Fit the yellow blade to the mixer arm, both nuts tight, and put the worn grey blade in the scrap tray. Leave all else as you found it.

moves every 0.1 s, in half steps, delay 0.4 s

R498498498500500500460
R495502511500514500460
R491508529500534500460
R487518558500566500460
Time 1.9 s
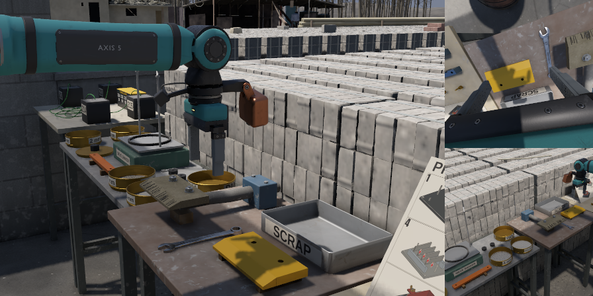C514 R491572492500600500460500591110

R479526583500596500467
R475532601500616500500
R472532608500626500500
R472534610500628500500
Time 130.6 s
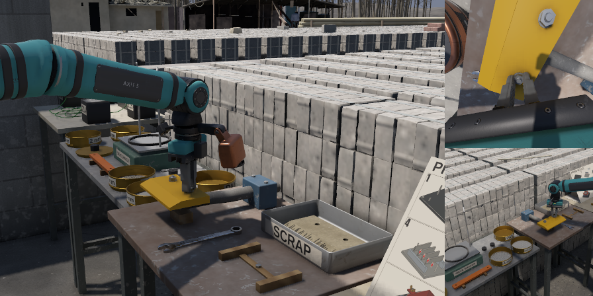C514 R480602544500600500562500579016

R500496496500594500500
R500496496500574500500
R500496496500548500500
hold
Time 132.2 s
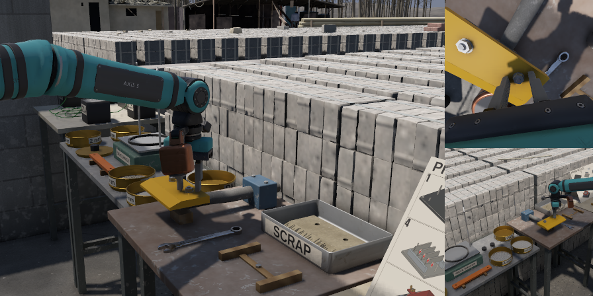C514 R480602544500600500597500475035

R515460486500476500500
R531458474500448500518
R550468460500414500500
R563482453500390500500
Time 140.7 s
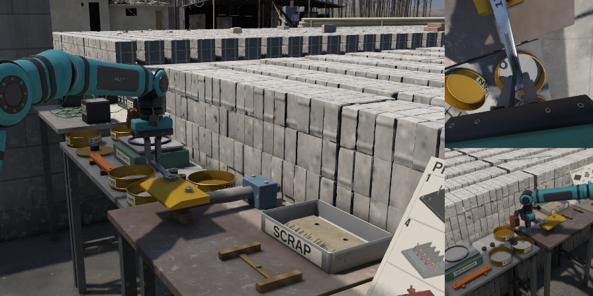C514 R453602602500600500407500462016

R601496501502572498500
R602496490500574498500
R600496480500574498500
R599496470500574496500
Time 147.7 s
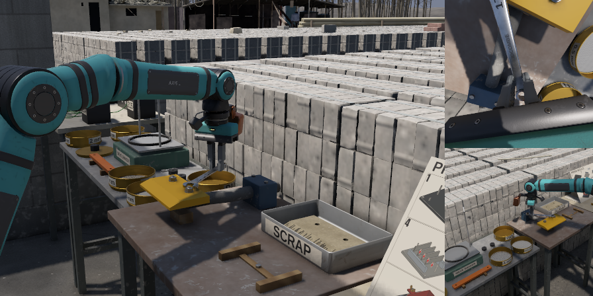C514 R497601581500600499411500545016

R563498449500558500500
R573496431500570500500
R573496421500576498500
R566496412498578498500
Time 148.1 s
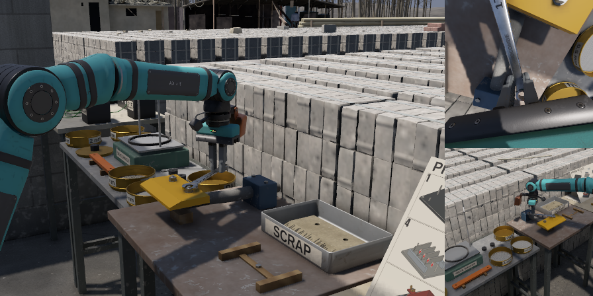C514 R501602577500600499417500556016

R558496405498578498500
R547496398498578498500
R538496393498578500500
R525496388498578500500
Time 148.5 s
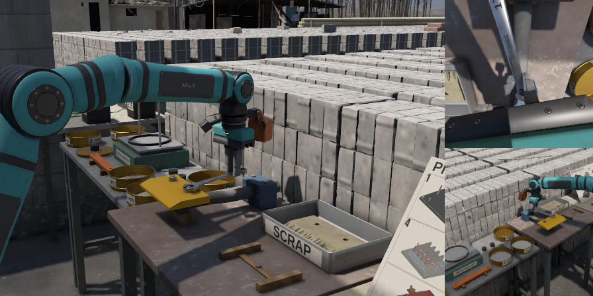C514 R511602568500600501441499581016

R515496386496580500500
R503496385496580500500
R491496384496580502500
R479496386496580502500
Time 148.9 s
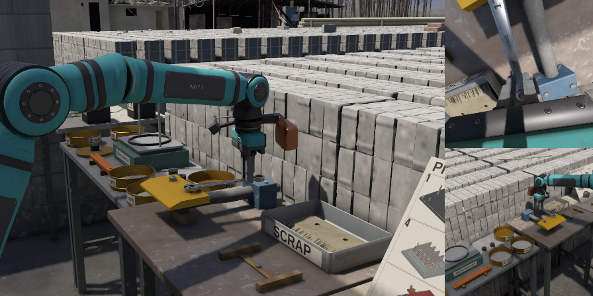C514 R518602554500600501479499598016

R467496387496580502500
R455496392496580502500
R446496396496580504500
R434496401496580504500
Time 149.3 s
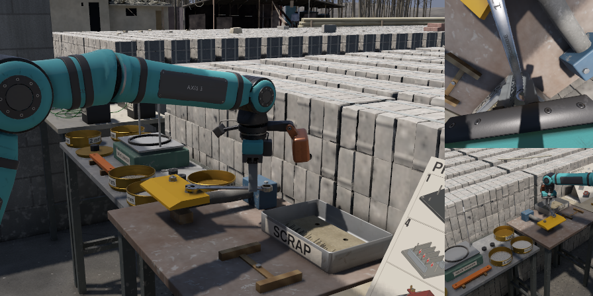C514 R519602537501600502521498598016

R427496408496578504500
R422496420496574504500
R422496432497568506500
R430496448497556506500
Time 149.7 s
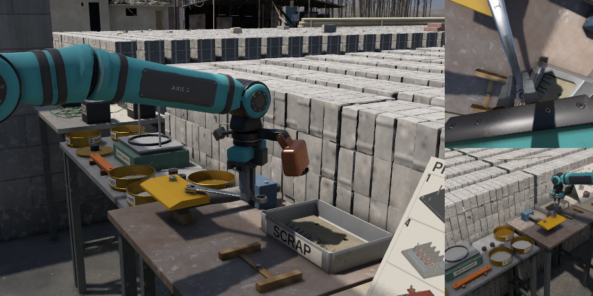C514 R513602522502600501559498581016

R439496461497546506500
R450496471499534506500
R461496478499526506500
R470496485
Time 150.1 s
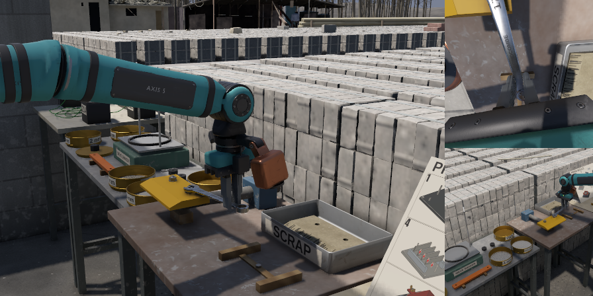C514 R503602512503600501583497555016

hold
hold
hold
R496496498497496508500
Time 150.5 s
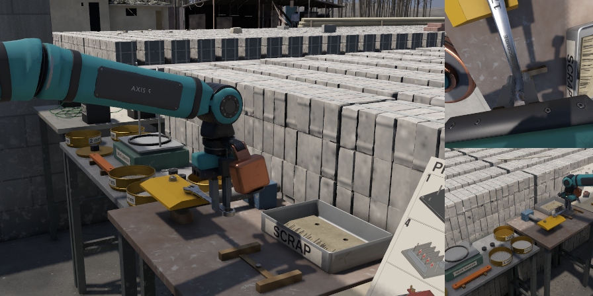C514 R499602510503600501590497544016

R513496505497482508500
R520496502497480508500
R526496495498484504500
R532488482
R535476472500494500500
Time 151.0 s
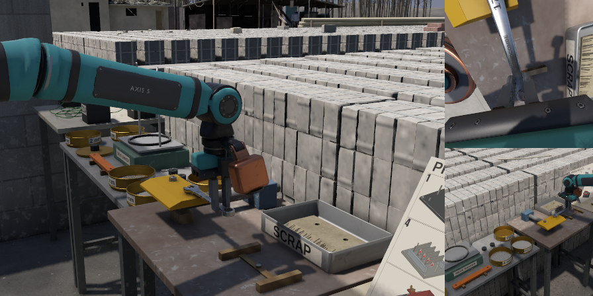C514 R499601510502600500589498546016

R530466480500482500500
R522462497500464500500
R508470519500438500500
R500480532500418500500
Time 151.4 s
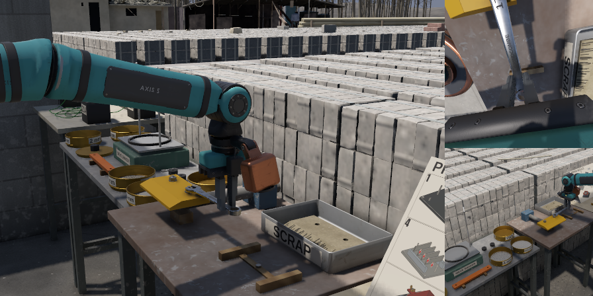C514 R504600508500600500586500552016

R494490539502406500500
R493496543502402500500
R493500543502400500500
R493502543502400502500
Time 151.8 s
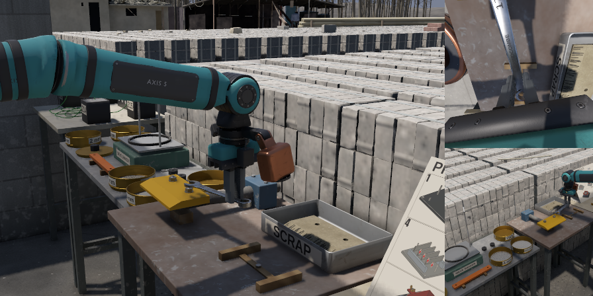C514 R506595510500600499564501577016

R493508541500398502500
R492512539500402502500
R492524537502416500500
R492536535502436500500
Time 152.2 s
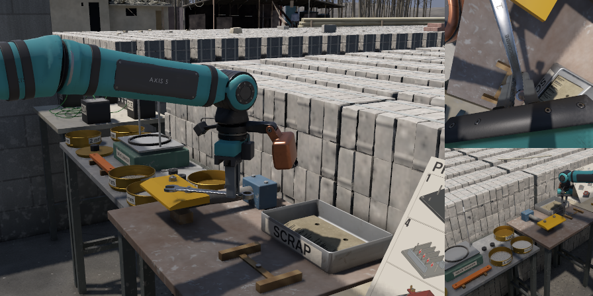C514 R506596517500600499515501599016

R491562531502462500500
R495584523
R497600512500494502500
R498606504
